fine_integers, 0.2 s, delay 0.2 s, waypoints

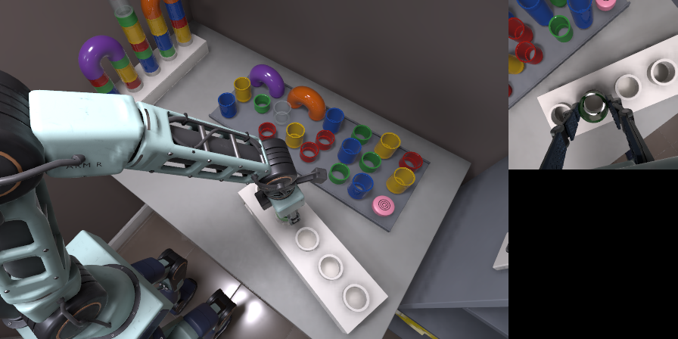R 435 -186 119, 13 -6 -99, -43 -90 0, 54. Base. Camera 223 -290 827, 32 29 -90, 60 -80 -5
43483,-18636,11878,30246,-6766,2209,5365,0,0,0

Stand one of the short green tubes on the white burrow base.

43575,-18599,10978,30224,-6882,2230,4596,4,31,2
